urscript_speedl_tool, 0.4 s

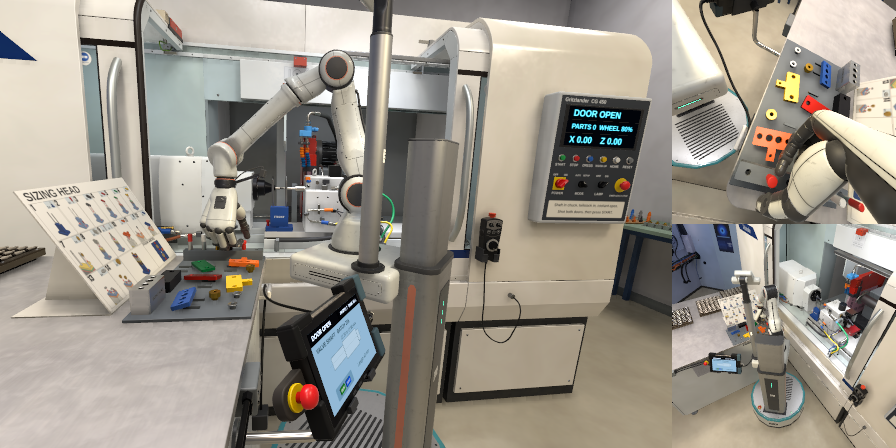R -306 293 1018, 9 88 47, -10 48 -87, 29, tips 30 8 177, 28 54 159, 9 62 105, -14 57 94, -30 55 85. Base. Camera 1273, 1 20 98, 100 -4 0

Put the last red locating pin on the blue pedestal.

speedl(in_tool([0.000, 0.001, 0.019, 0.00, 0.00, 0.00]), a=5)
rq_move(200)
set_thumb([0.000, 0.000, 0.000])
set_index([0.000, 0.000, 0.000])
set_middle([0.000, 0.000, 0.000])
set_ring([0.000, 0.000, 0.000])
set_little([0.000, 0.000, 0.000])
set_base([0.000, 0.000, 0.000])
